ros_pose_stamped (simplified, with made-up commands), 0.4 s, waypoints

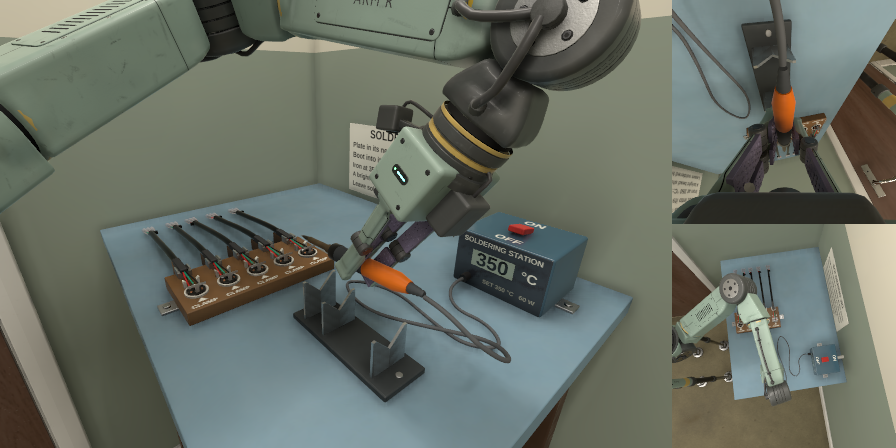R 558 -126 109, -13 55 -83, -97 9 21, 17. Base. Camera 325 -343 283, 62 68 -38, 74 -68 0
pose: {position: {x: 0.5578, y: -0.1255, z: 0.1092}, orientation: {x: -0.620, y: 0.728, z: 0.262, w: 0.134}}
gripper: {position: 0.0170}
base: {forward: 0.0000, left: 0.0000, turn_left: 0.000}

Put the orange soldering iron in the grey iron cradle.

pose: {position: {x: 0.5546, y: -0.1302, z: 0.0584}, orientation: {x: -0.612, y: 0.715, z: 0.296, w: 0.162}}
gripper: {position: 0.0000}
base: {forward: 0.0001, left: 0.0002, turn_left: 0.000}
